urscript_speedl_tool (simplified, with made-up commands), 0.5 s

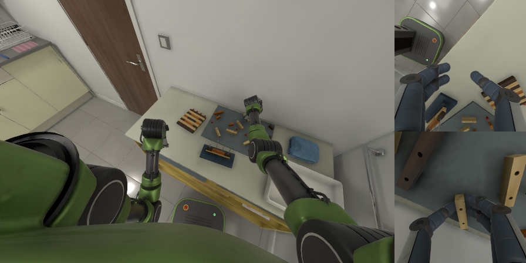R 377 771 611, -4 98 18, -97 0 -24, 13, tips 0 -14 146, 12 15 147, -12 16 147. L -182 645 357, 0 100 0, -19 0 98, 35, tips 0 27 146, 12 -25 147, -12 -26 147. Base. Camera 800, 0 84 54, 100 0 0

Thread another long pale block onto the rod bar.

right: speedl(in_tool([-0.001, -0.001, -0.003, 0.00, 0.00, 0.00]), a=5)
right: rq_move(255)
right: set_thumb([0.000, 0.004, -0.005])
right: set_index([0.000, 0.000, -0.003])
right: set_middle([0.000, -0.001, -0.003])
left: speedl(in_tool([0.000, 0.000, 0.000, 0.00, 0.00, 0.00]), a=5)
left: rq_move(183)
left: set_thumb([0.000, 0.000, 0.000])
left: set_index([0.000, 0.000, 0.000])
left: set_middle([0.000, 0.000, 0.000])
set_base([0.000, 0.000, 0.000])
